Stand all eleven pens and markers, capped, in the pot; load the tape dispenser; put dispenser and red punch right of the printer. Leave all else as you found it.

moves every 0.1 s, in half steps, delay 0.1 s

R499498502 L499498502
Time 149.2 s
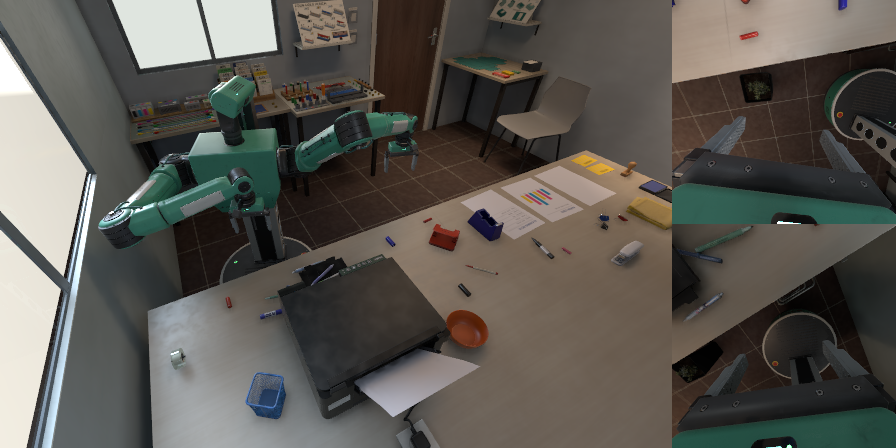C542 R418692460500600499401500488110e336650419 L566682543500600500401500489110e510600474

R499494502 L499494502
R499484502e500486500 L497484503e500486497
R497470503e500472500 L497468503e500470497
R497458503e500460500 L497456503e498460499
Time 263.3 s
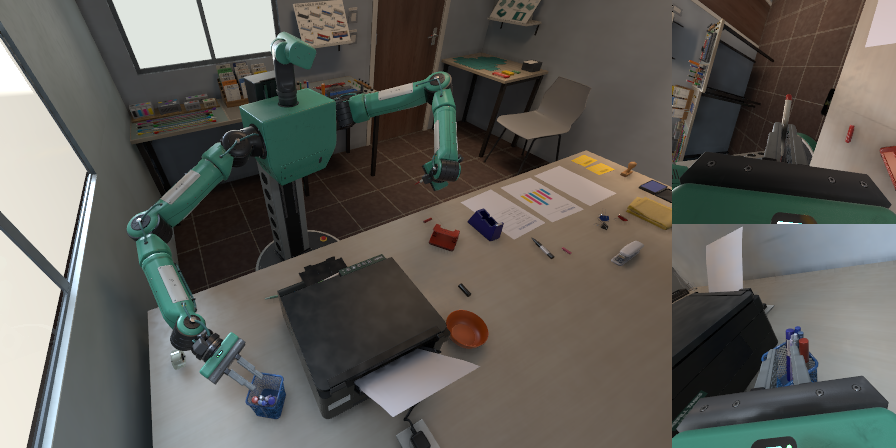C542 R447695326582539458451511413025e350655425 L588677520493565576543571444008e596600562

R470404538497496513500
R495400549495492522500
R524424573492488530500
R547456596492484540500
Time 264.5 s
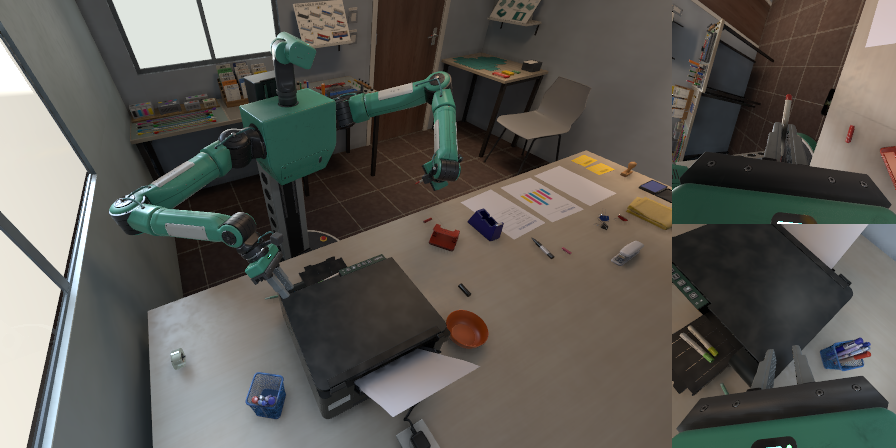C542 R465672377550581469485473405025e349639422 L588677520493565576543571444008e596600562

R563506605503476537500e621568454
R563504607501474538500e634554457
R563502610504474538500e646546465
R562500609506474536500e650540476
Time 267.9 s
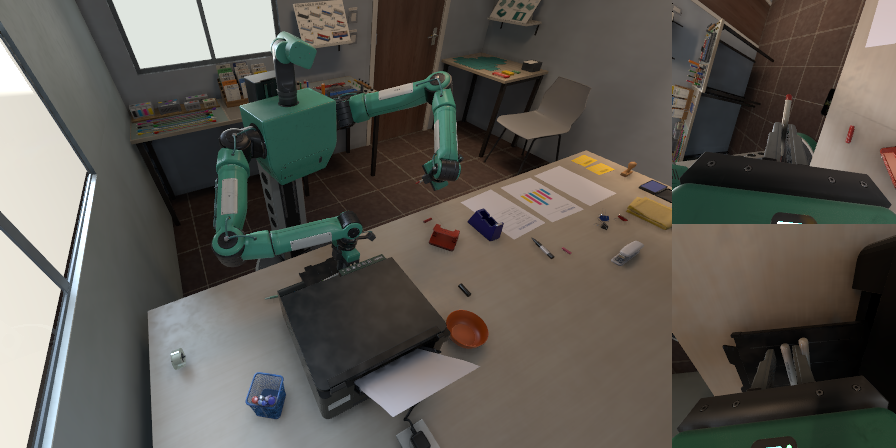C542 R500718430488599493551500414025e416663411 L588677520493565576543571444008e596600563

R497502500
hold
R497500500500500500475
hold
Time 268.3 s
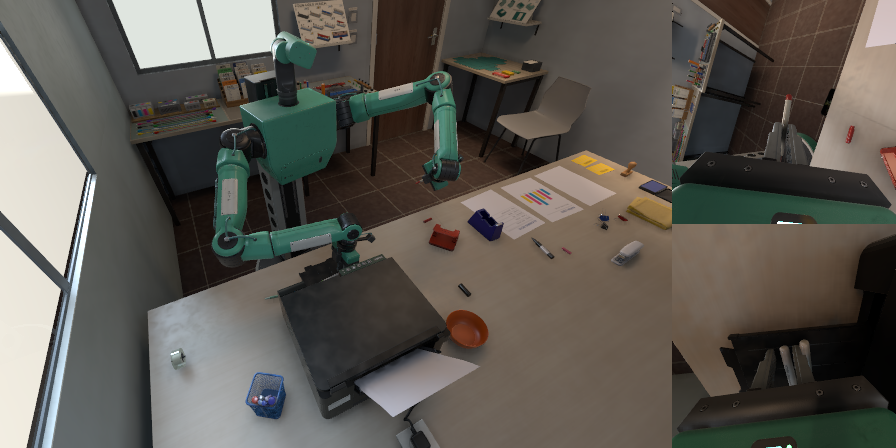C542 R500719430488599493551500414025e416664412 L588677520493565576543571444008e596600563

hold
hold
hold
hold
R499500502e507484495
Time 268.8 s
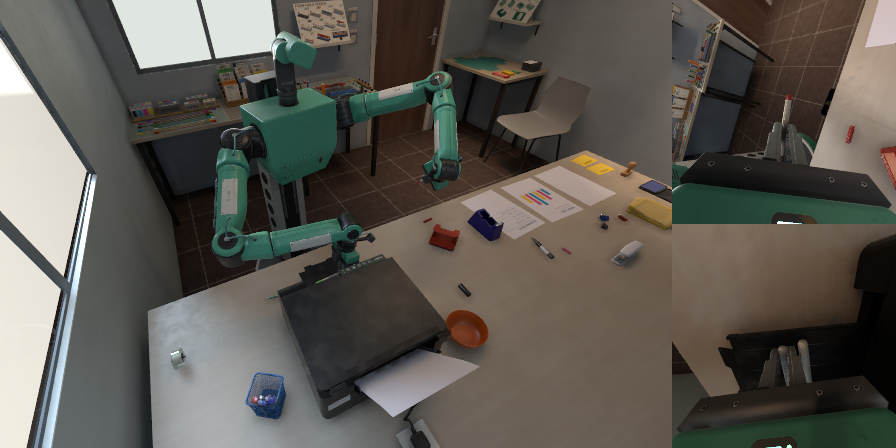C542 R500719430488599493551500414012e416664412 L588677520493565576543571444008e596600563

Re509454487
Re510434482
Re516430485
Re516428487
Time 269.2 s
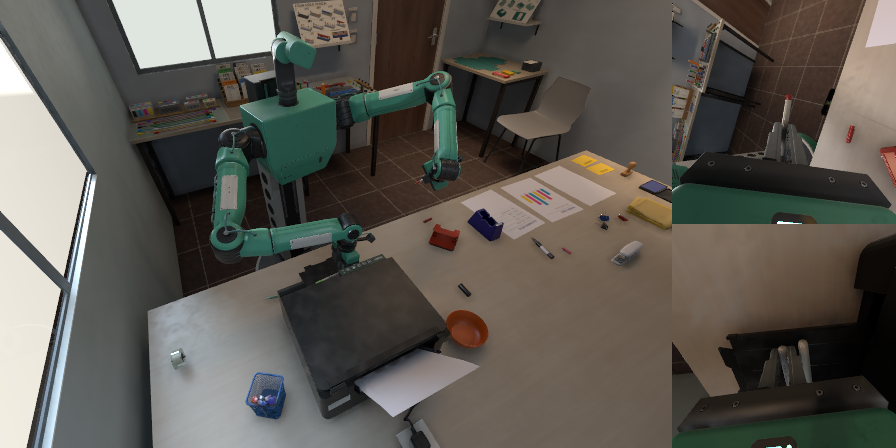C542 R500719430488599493551500414012e417655409 L588677520493565576543571444008e596600562

Re521426491
Re521426494
Re527428499
R500498503e529432504 Le500500494
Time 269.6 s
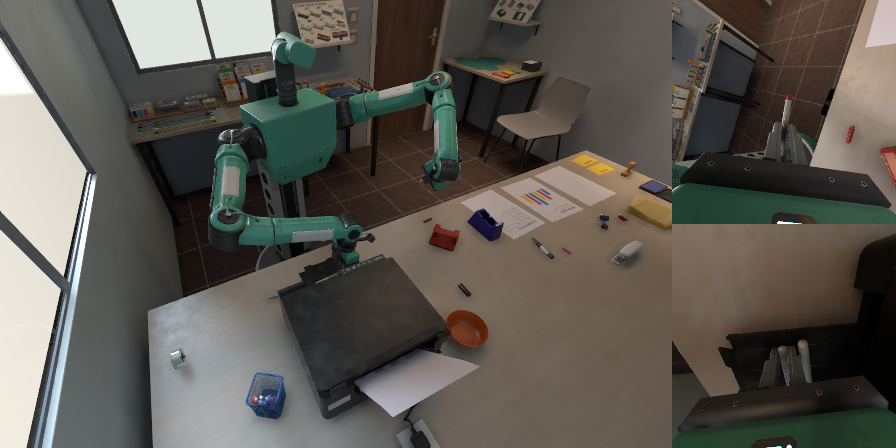C542 R499720430488599493551500414012e421638407 L588677520493565576543571444008e596600563

R500498503498500499500e529434506
R502496501e529432509
R500474500e521440510
R499446502
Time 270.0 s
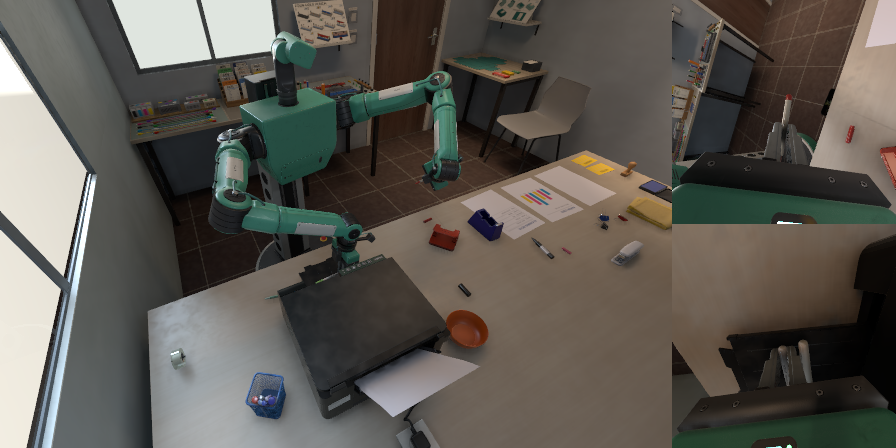C542 R500720430488599493551500414012e427623408 L588677520493565576543571444008e596600562

R495420503500502500500
R492404506
R491390511498504499500e478432510
R487384510497508497500e482388527
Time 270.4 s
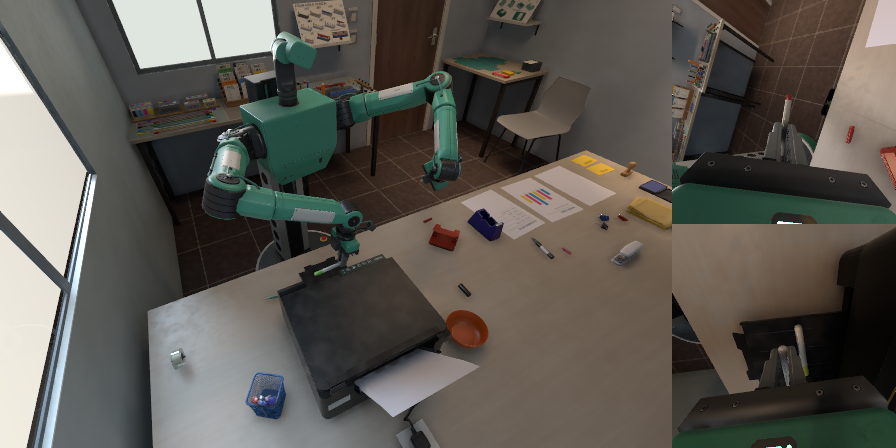C542 R499704430488599492550499413012e424612409 L588677520493565576543571444008e596600563

R475390489494512495500e469374536
R465400462494518492500e444396534
R451430431494522489500e425436523
R441456407491524489500e417464513
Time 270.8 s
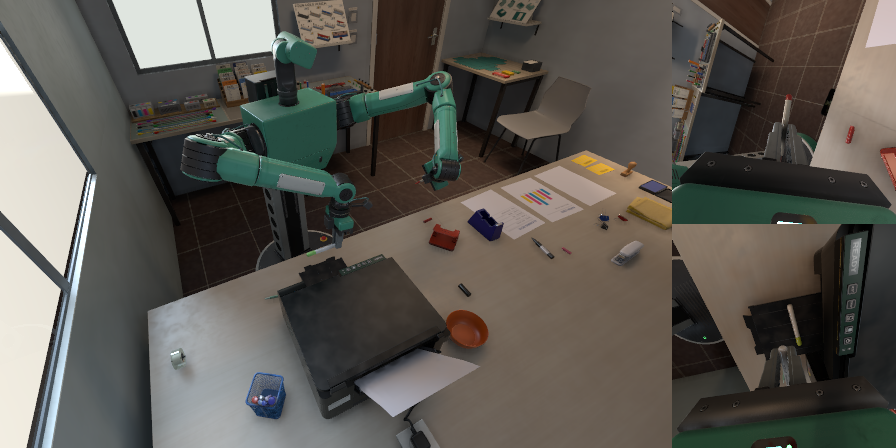C542 R494680427492599490541494409012e415587416 L588677520493565576543571444008e596600563

R438478394489526488500e421486506
R440490392489526488500e428502501
R441496394489524488500e430514498
R442496392490524487500e433526495
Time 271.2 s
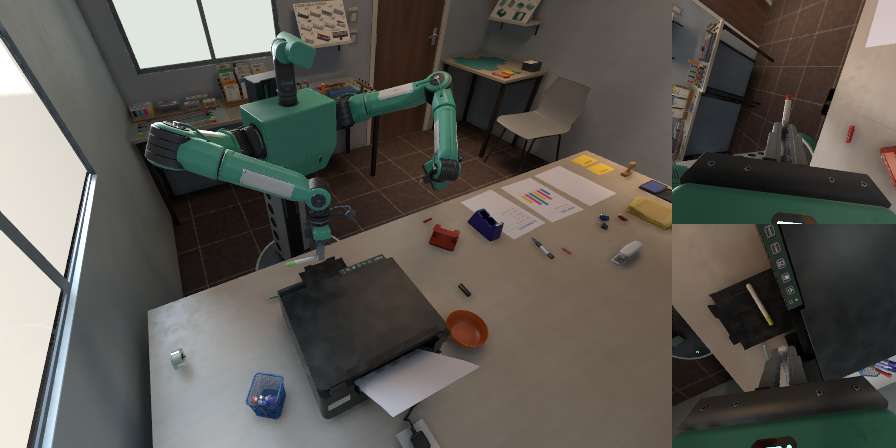C542 R482674405499599484522485404012e396583418 L588677520493565576543571444008e596600562

R441496394490524487500e427552487
R441498394490524487500e423582482
R441500394492524485500e428596483
R440498392492524485500e441578492
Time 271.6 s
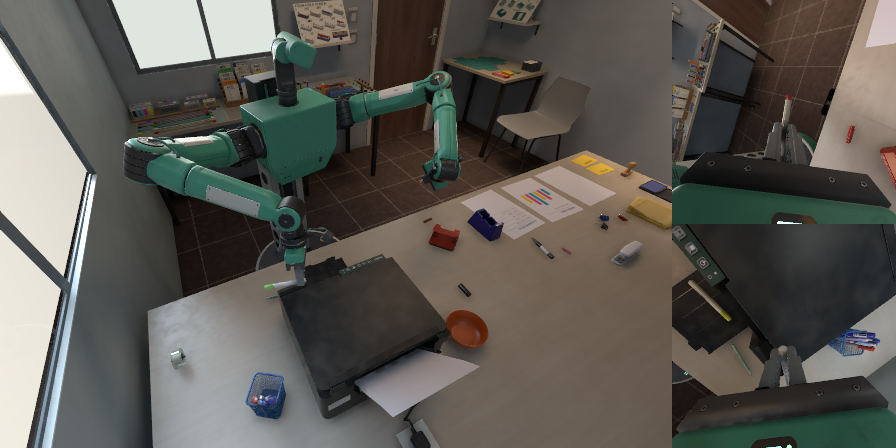C542 R469674381505597477502477403012e379594415 L588677520493565576543571444008e596600563

R441496394492524485500e460544500
R443496395495524485500e472530502
R444494396493524483500e480522501
R445496395493524483500e490518499
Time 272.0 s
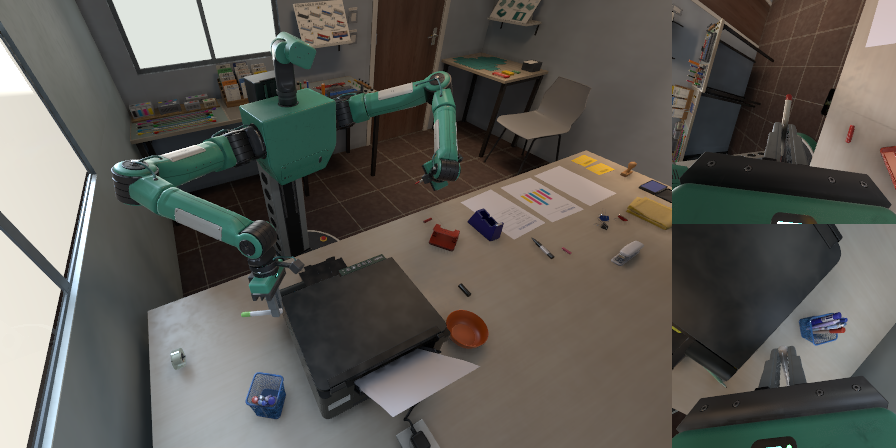C542 R456674357512595471481474405012e368606415 L588677520493565576543571444008e596600563

R450494396493524483500e501516496
R456492401493524483500e509516492
R476490421493520486500e520512489
R497488445494514489500e529502488
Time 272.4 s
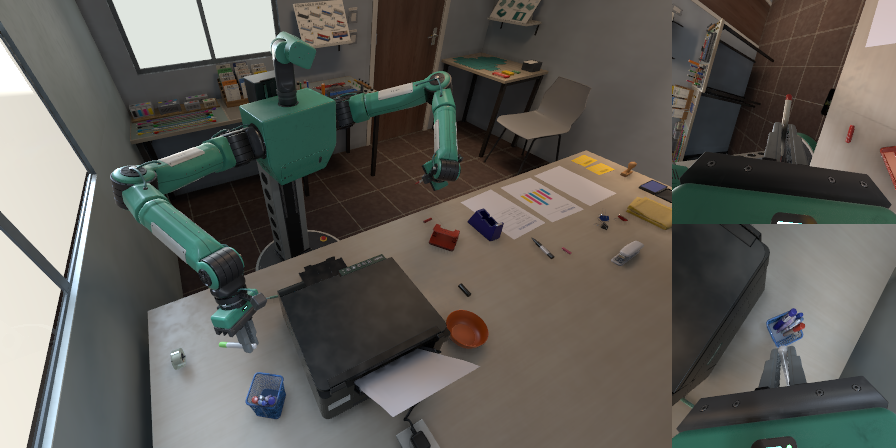C542 R444673331518592464459474413012e367611414 L588677520493565576543571444008e596600562

R508488470495508493500
R507492492500504497500
hold
hold
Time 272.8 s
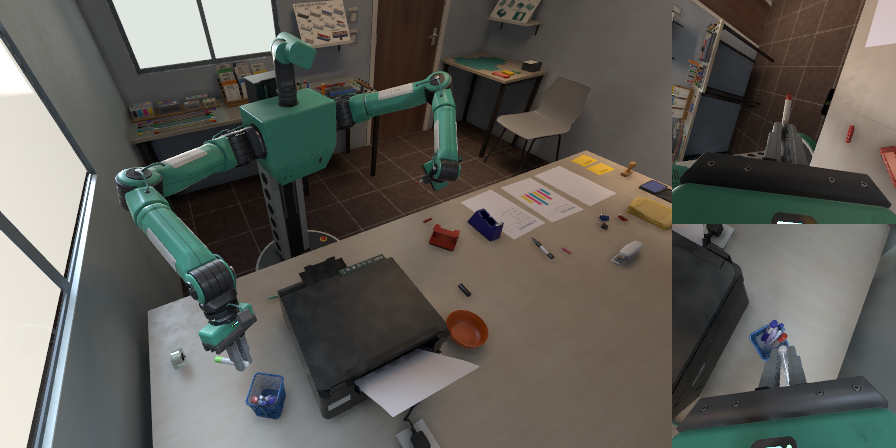C542 R445672325520590461453474416012e369611413 L588677520493565576543571444008e596600563

R500498503
hold
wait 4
R500496506
hold
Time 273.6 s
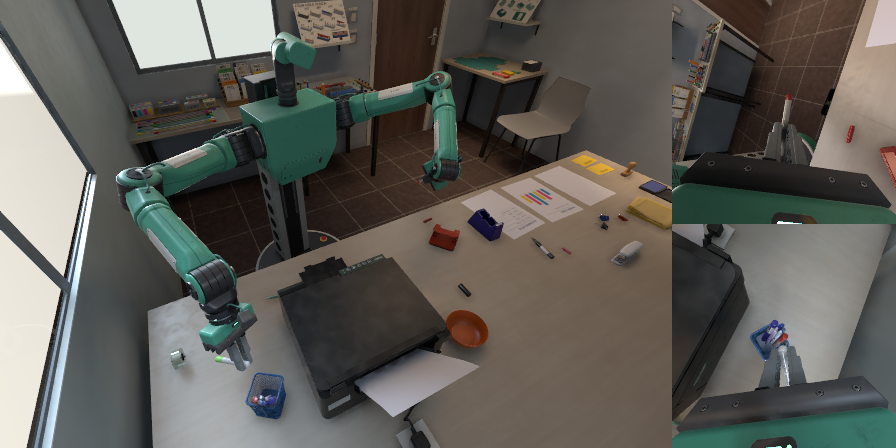C542 R445672325520590462453474416012e369611413 L588677520493565576543571444008e596600563

hold
hold
R504494501496498486508
R507490501494498471500
R504488501490496457500
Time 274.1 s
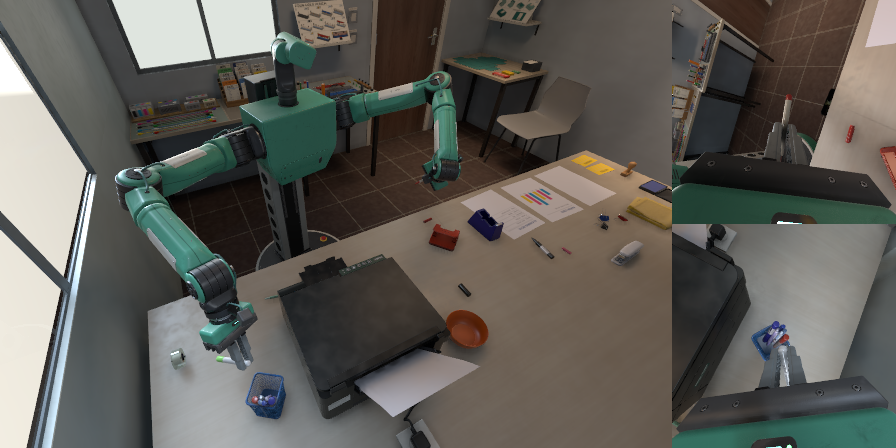C542 R446672325524589461452475416012e368611414 L588677520493565576543571444008e596600563

R507484501488494447500
R508480499487494441500
R508480499486494440500
R507480501484494442500
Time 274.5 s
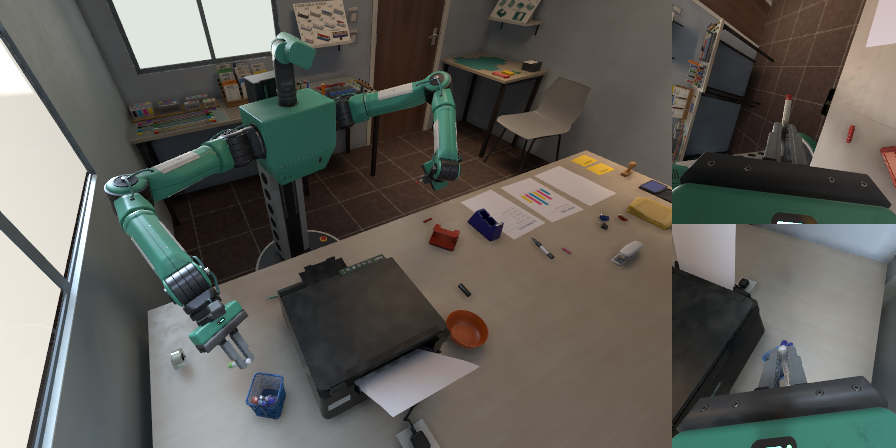C542 R447669325556571456448488415012e355620418 L588677520493565576543571444008e596600563

R504480501486494443500
R502492501488494450500
R500508503488496458500e493550505
R497528503491498468500
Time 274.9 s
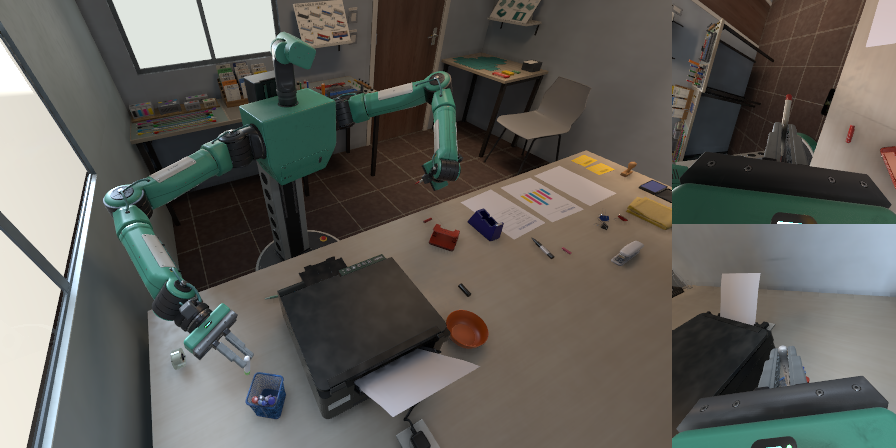C542 R449666325581537454450501413012e347632423 L588677520493565576543571444008e596600563

R496548505493500483500
R498564509495500493500
R498562509497500497500
R495560509
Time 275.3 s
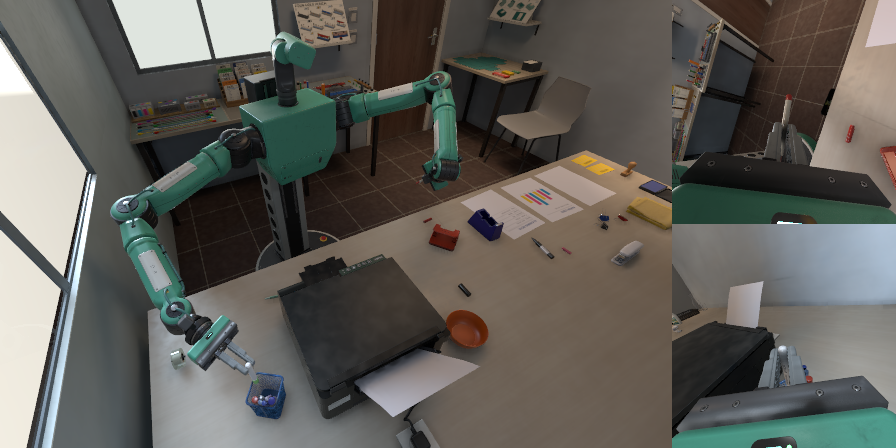C542 R448676325586522453451504413012e346642424 L588677520493565576543571444008e596600562

R497558510
R497554510
R496548507
R499544504502500501500
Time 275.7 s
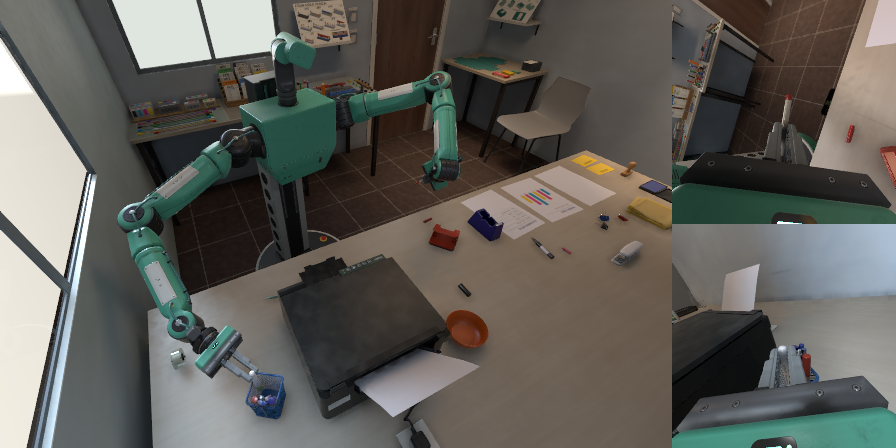C542 R447690327586521453451504413012e347649424 L588677520493565576543571444008e596600562

R502540501503500503500
R503530497505500504500
R504524493506500505500
R504514493506500505500
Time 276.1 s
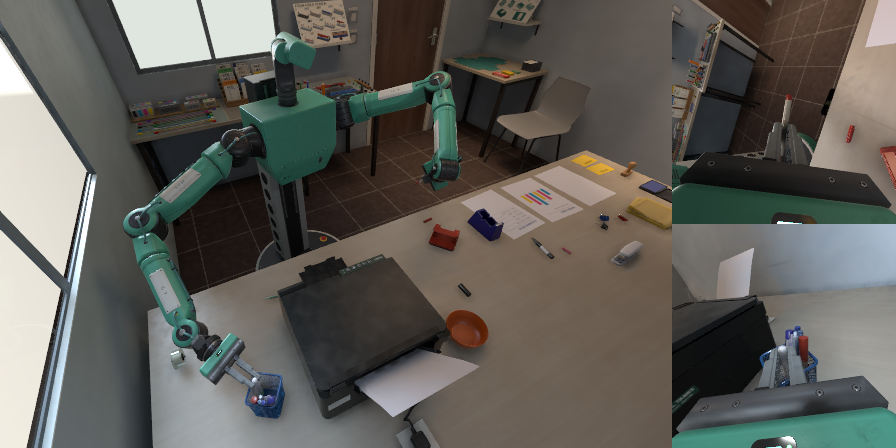C542 R447699326585524454451505413012e350653424 L588677520493565576543571444008e596600562

R503504497
hold
hold
R500496503498500499510
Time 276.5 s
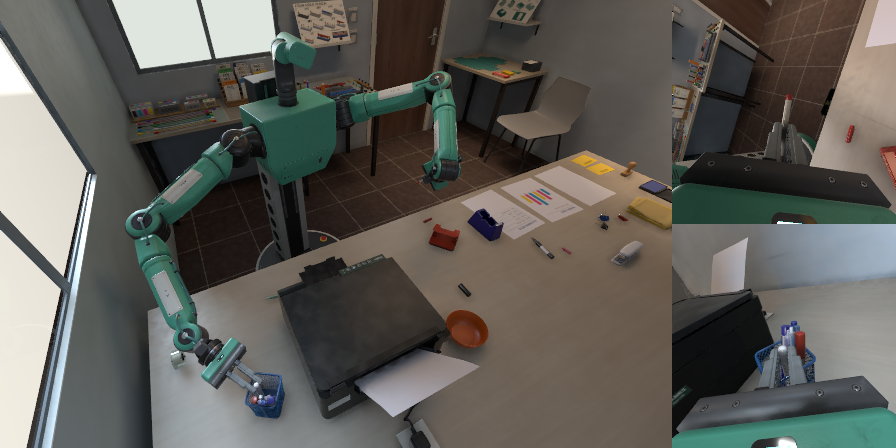C542 R448701325585527454451507413012e352653422 L588677520493565576543571444008e596600562

hold
hold
hold
R496496505
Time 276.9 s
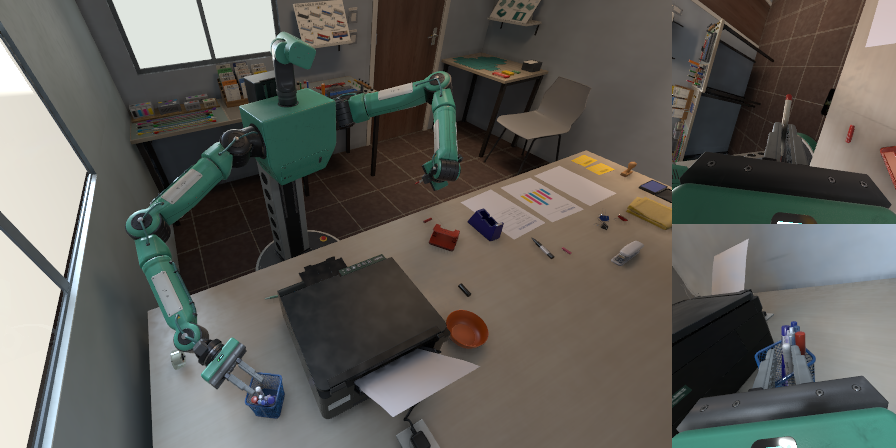C542 R448701325585526454451507413022e352653422 L588677520493565576543571444008e596600562

R480484514
R461466524499500502500
R448442532495498506500
R450422536488494511500
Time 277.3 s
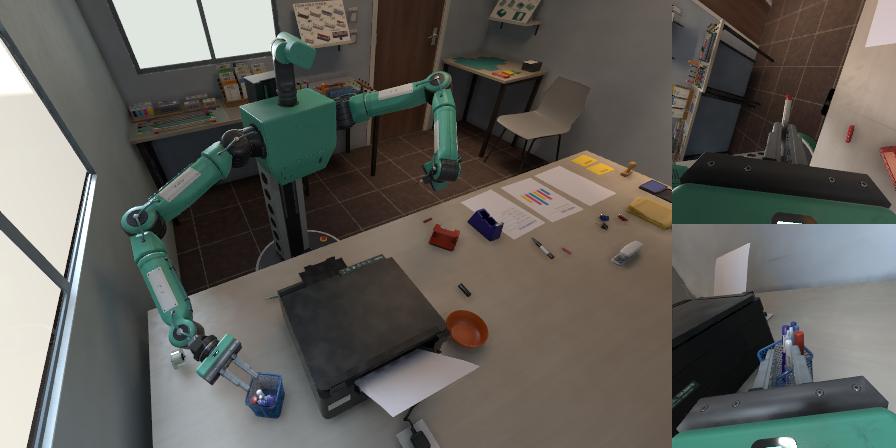C542 R443698327585526454451506413022e347650425 L588677520493565576543571444008e596600562

R464400535478488523500
R486390535466482534500
R506408548452472546500
R523438565440462557500
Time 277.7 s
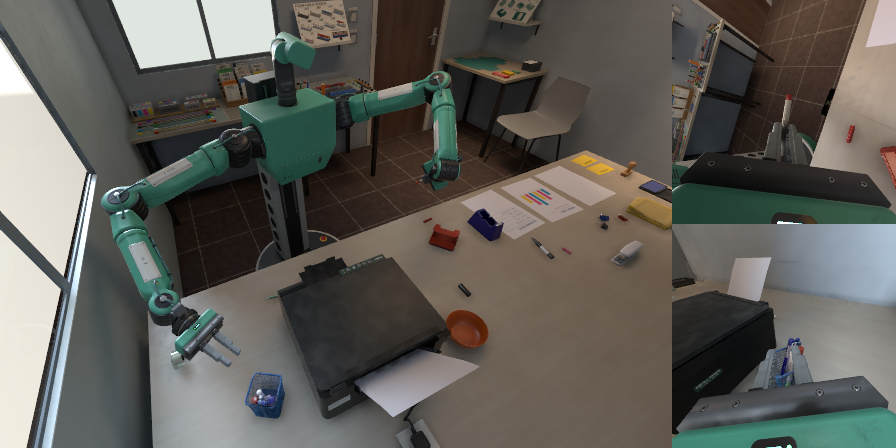C542 R435678334584533456459484410022e336637432 L588677520493565576543571444008e596600562

R534470574436458561500
R543494576436454561500
R546504579438450560500
R546504579439446558500
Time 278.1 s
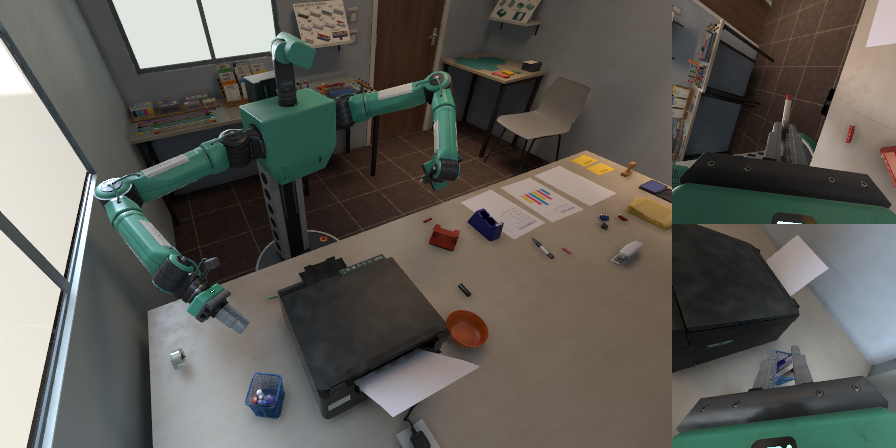C542 R442670350578550463506435425022e332633435 L588677520493565576543571444008e596600562

R544504580440442557500
R544504580445438555500
R546504579449434553500
R546504579451430550500e533494468
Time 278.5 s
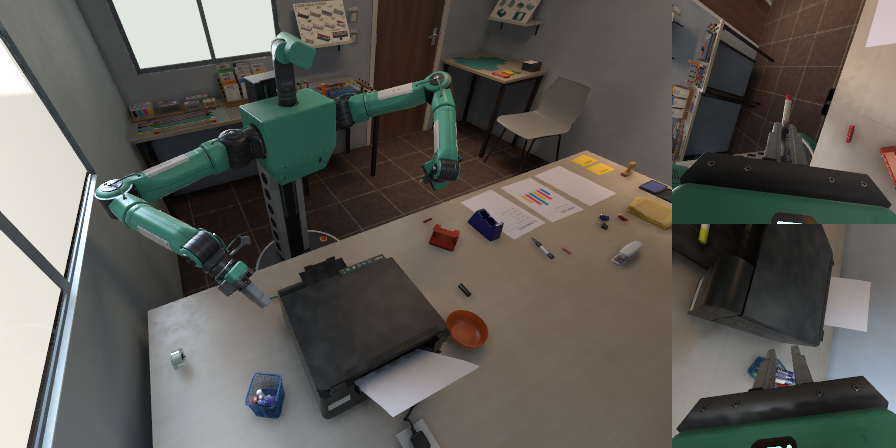C542 R452671367568567469561425474022e335633432 L588677520493565576543571444008e596600562

R544504580454426547500e537492466
R543502582457424547500e545494463
R543502582461422545500e554498459
R543502582463418542500e558494457
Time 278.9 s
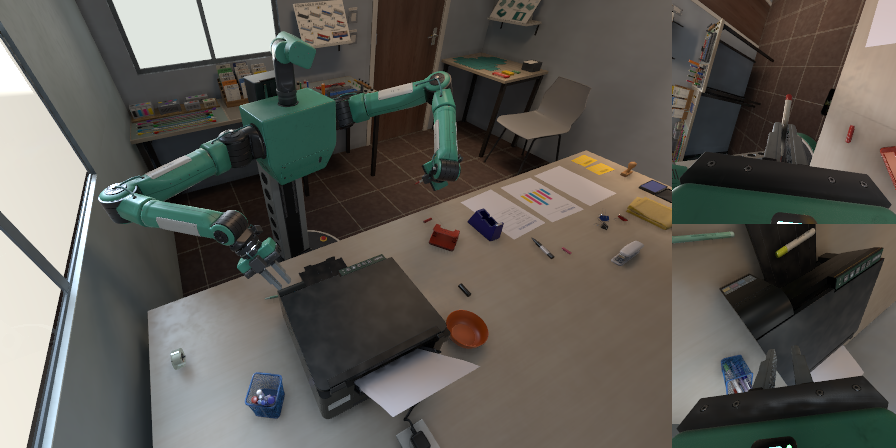C542 R461673384555580477581456539022e342631426 L588677520493565576543571444008e596600562

R543502582468416541500e565492458
R543502582470414538500e571488458 Le498500493
R543504579476412534500e576484460
R541512575478410534500
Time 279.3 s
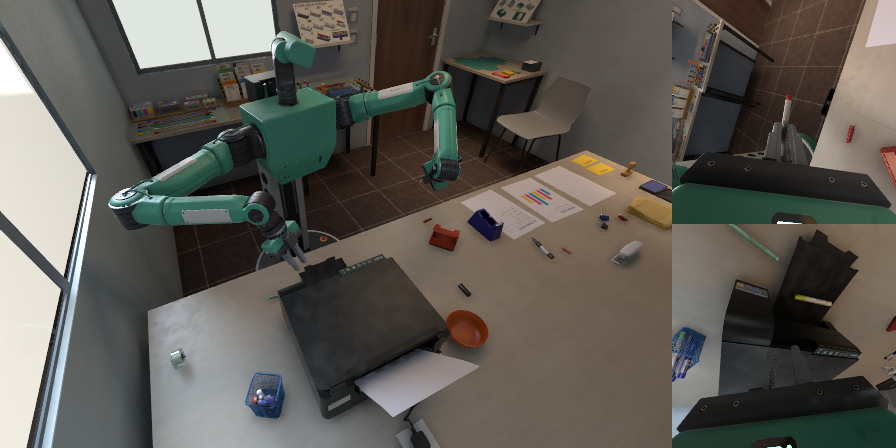C542 R472674404538591487538498593022e360628415 L588677520493565576543571444008e595600562

R537544558482414530500
R530582539488420526500
R519606514490436521500
R511612496494454513500
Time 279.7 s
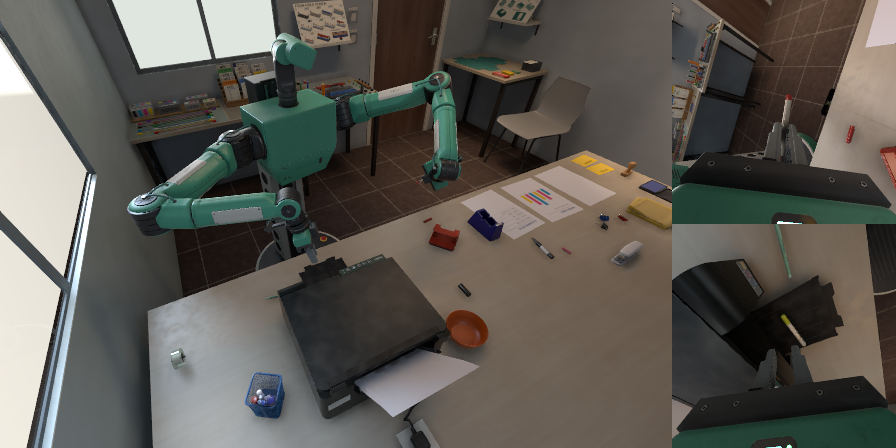C542 R479684414524597494481511598022e373630410 L588677520493565576543571444008e595600562

R507594492498468509500e528528492
R502568494499478504500
R501534496499490502500
R500512500499496502500
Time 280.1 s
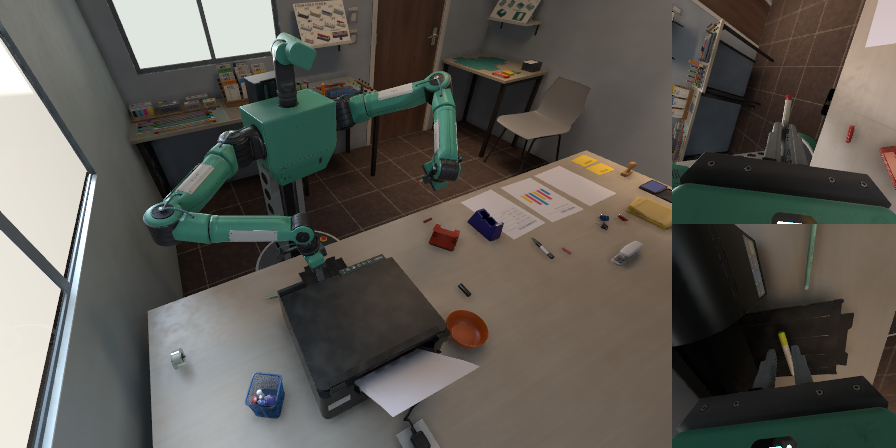C542 R481706413517598498453510588022e380637408 L588677520493565576543571444008e595600563

hold
hold
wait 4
R498498499
hold
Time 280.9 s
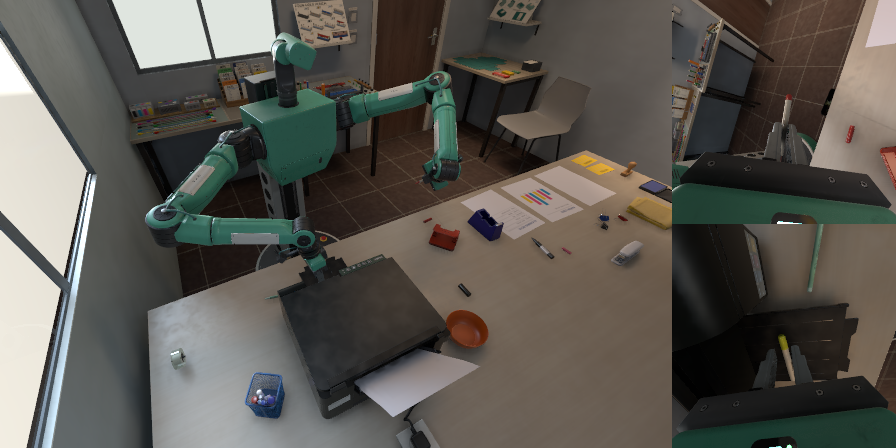C542 R481706413517599497452511587022e380637408 L588677520493565576543571444008e595600562

hold
hold
R503522503500496500503
R509544502501490498500
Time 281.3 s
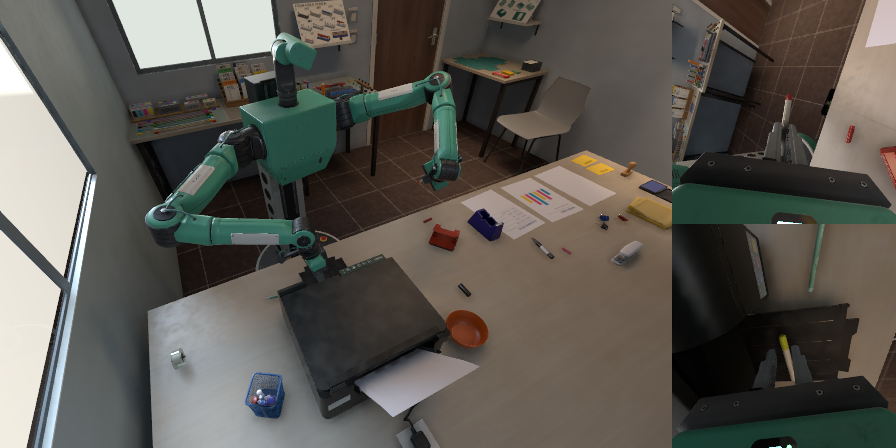C542 R481707412517598497452511587022e380637408 L588677520493565576543571444008e595600562

R510546501501490498500
R506536500
R504530501498498499500
R504524501
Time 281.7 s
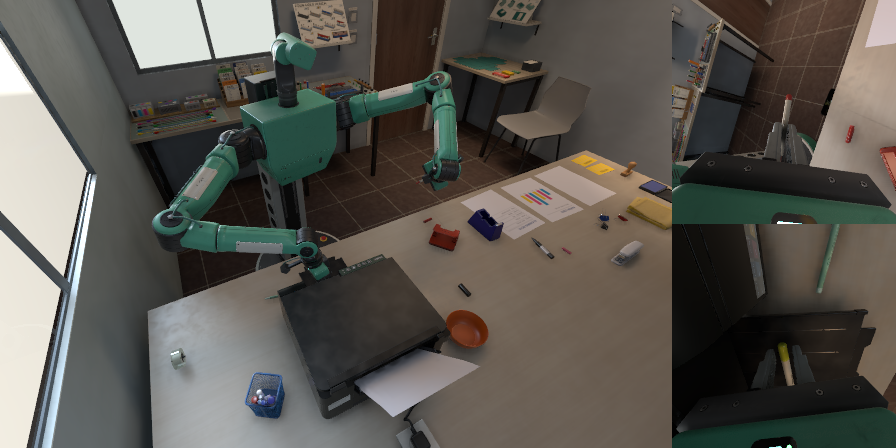C542 R483716412518598499447510584025e382641408 L588677520493565576543571444008e595600562

R502514501
hold
R499498502500500500475
hold
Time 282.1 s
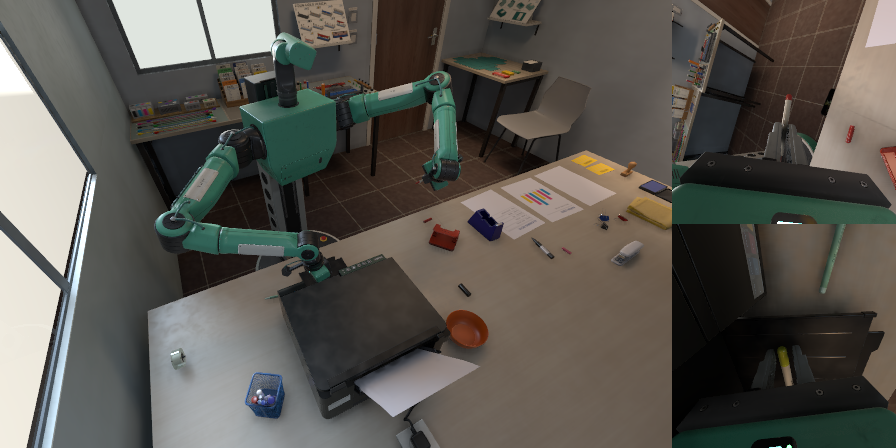C542 R484719412518598499447511584025e383643408 L588677520493565576543571444008e595600562

hold
hold
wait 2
R499472502
R497442503500498500500
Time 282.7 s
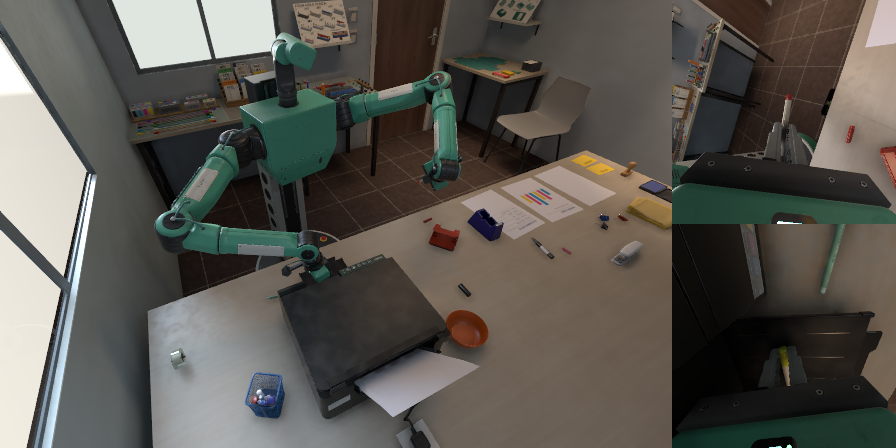C542 R483718412518598499447511584012e383643408 L588677520493565576543571444008e595600562

R487420502496490502500e487460500
R474406499492482503500
R456402499488468505500
R442400497482456506500
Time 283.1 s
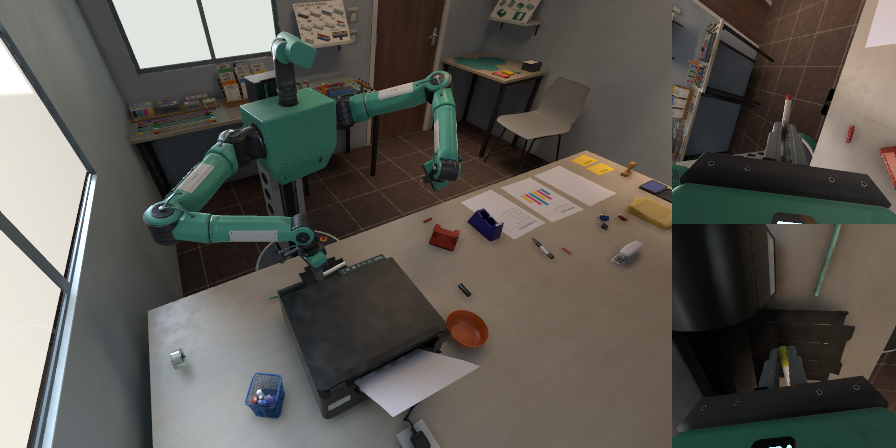C542 R478698412516599495435514574012e377633409 L588677520493565576543571444008e596599562

R432402484481448507500
R430410468479444509500
R428428443477442512500
R429448420477442514500e444482525
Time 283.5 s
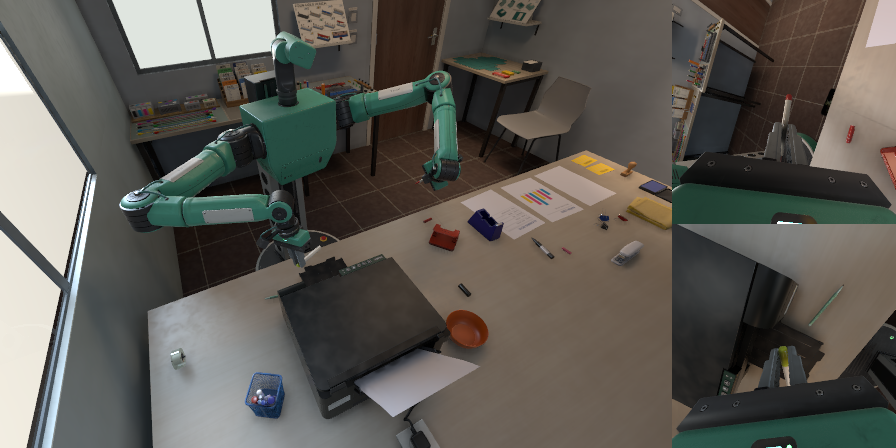C542 R465680406515598487412519544012e366627413 L588677520493565576543571444008e596600562

R436468405480444514500e458486522
R441480397480448514500
R447490391480450514500
R451496389480450514500
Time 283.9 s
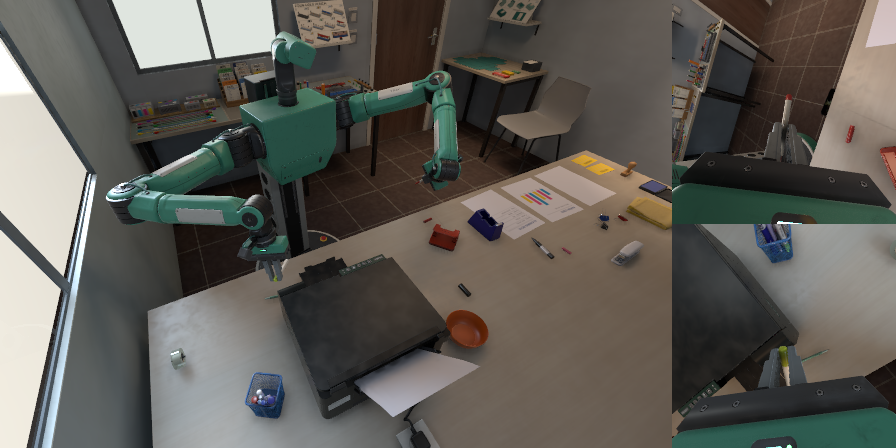C542 R451674385512597478401512502012e355625418 L588677520493565576543571444008e596599562

R458496387480450514500
R466496383480452517500
R478494381479452519500
R491494382479452519500e540494479
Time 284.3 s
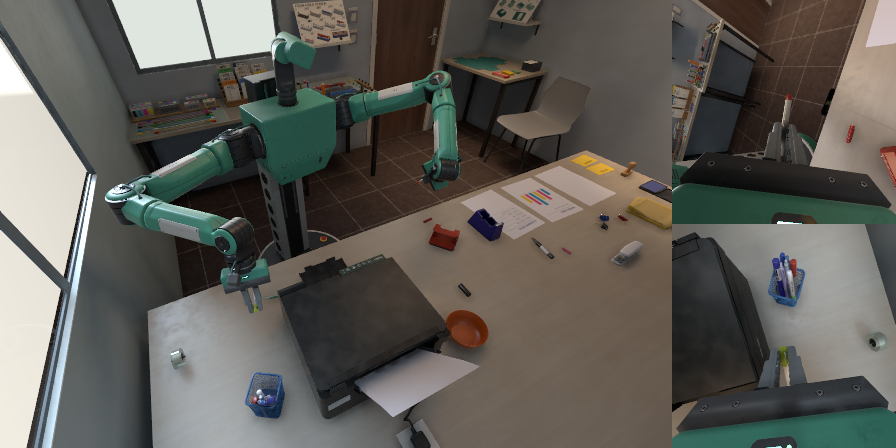C542 R443673359510594469407498464012e353626419 L588677520493565576543571444008e596600562

R503492384480452520500e551490475
R510492393483456520500e562490471
R512492415485466514500e556492475
R513494440488476511500e547476482
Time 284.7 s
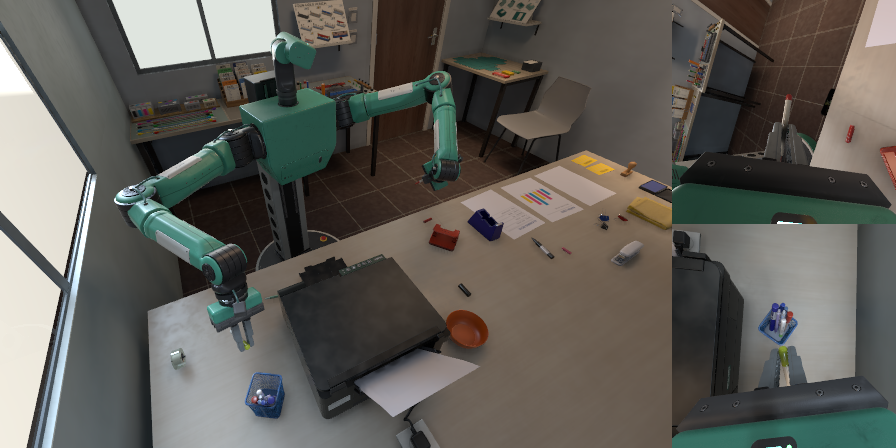C542 R443673334509592461426480436012e363624414 L588677520493565576543571444008e596600562

R508494470492486506500e532464491
R505492491e518466497
hold
R500498503
